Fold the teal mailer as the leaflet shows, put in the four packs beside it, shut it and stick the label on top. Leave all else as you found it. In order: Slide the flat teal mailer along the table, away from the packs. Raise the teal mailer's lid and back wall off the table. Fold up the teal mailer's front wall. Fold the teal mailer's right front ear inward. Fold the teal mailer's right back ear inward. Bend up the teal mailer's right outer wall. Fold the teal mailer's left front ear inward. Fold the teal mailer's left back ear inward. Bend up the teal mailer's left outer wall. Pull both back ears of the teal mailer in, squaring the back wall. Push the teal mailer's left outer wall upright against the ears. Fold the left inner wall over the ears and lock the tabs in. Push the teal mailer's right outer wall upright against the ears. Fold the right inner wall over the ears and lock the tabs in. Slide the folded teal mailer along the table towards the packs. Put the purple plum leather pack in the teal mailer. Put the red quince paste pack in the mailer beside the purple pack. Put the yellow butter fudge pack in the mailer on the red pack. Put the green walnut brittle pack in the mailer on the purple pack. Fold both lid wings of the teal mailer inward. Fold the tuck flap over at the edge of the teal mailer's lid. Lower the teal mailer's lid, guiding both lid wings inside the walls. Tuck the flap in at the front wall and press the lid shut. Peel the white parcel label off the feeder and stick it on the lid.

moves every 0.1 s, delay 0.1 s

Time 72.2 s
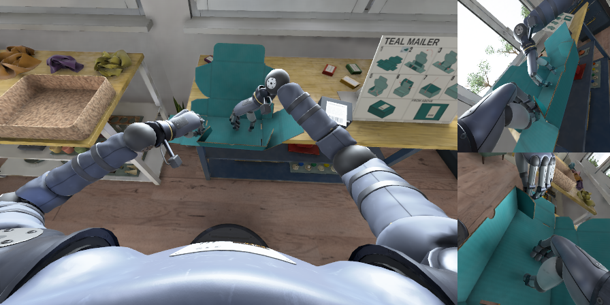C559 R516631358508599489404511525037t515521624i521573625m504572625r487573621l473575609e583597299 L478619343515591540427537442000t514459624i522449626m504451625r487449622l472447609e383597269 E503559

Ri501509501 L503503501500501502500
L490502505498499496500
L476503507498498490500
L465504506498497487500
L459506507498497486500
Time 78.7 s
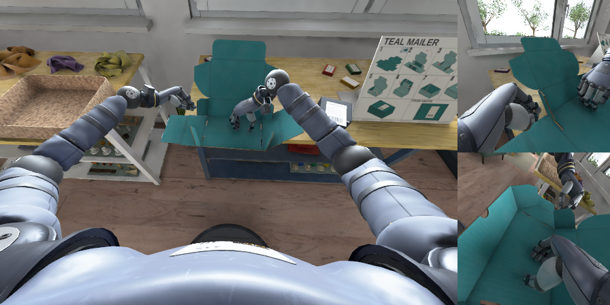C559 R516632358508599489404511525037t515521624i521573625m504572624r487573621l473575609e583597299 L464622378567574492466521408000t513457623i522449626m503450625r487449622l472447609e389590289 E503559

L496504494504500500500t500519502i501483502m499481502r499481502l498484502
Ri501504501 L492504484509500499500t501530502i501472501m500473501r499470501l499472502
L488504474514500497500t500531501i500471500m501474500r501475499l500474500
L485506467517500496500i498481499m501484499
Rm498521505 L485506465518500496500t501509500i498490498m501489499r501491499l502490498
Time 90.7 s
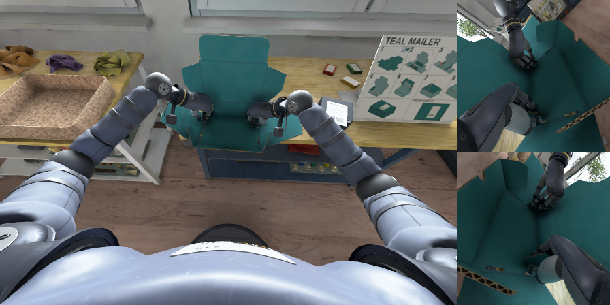C559 R529632364500597525411489544000t515541623i521553625m504555624r487556621l472556609e598606282 L478626365501597523402506481000t514467624i521454624m504452624r487450622l474449609e402596295 E503559

R502526499
L499502503500500500500t503488496i499505498l499502500
L498502502t501496499i500502500m500501500r500501500l499501500
Rr500498499 L498502502499501500500t500501500i500499500m500499500r500499500l500499500
L498502502499503500500t500502500i501495501m500498500r500498500l498496501
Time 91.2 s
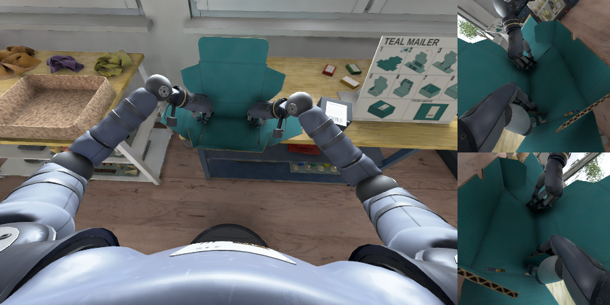C559 R529632364500597526411488544000t515541623i521553625m504555624r487556621l472556610e598606283 L478626365501597524402506482000t514468624i521454624m504452624r487450622l474449610e402596295 E503559

L497502503499506501500t501502500i500495501m500496500r500496500l499496500
L496500502499507502500t501503500i501493501m500495500r500495500l499496500
L497495502499508502500t501510499i501481501m500487500r500485500l499485499
L497480500499507501500t501508500i500481502l498485500
L497467498499505501500i500484501m500487501r500489500l499488499
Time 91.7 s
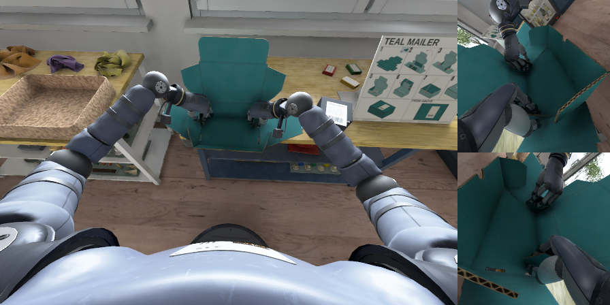C559 R529632364500597526411488544000t515541623i521553625m504555624r487555621l473556609e598606283 L476624364502597523400503494016t514476624i522446626m504442624r487439622l473438610e401593297 E503559

L497467498500503501500i500491500m500493501
L498476499499502501500t500498500
L500488501t500495500i500498499
Lt500495500
hold
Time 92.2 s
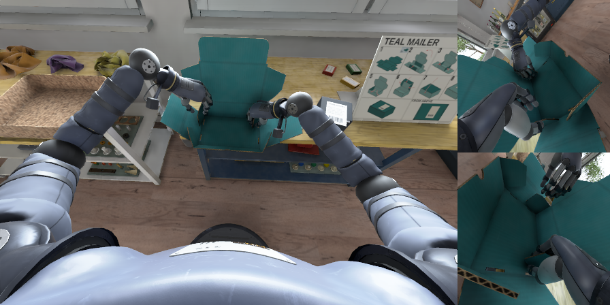C559 R529632364500597526411488544000t515541623i521553625m504555624r487555621l473556609e598606283 L475610362502597523400502499028t515476624i521433625m504433625r487432622l472430609e400589300 E503559

L500503504
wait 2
L501503504
L501504506
L501504507
hold
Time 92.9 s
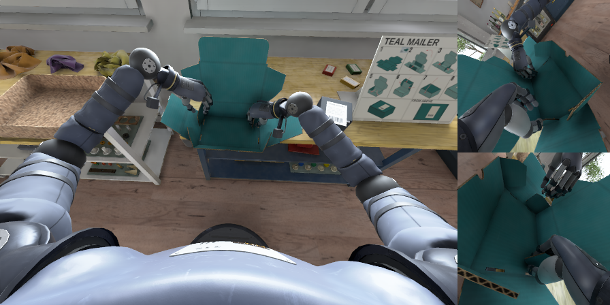C559 R529632364500597526411488544000t515541623i521553625m504555624r487555621l473556609e598606283 L475611363502597523400502498026t515474624i521433625m504433625r487432622l472430609e400589300 E503559

hold
hold
L496502497500499497500t500507500i500493500m500492500r500493500l500493500
L491501488501498494500t500515500i500484500m500485500r500485500l500485500
L483500477502496489500t500517500i500483500m500483500l501485501
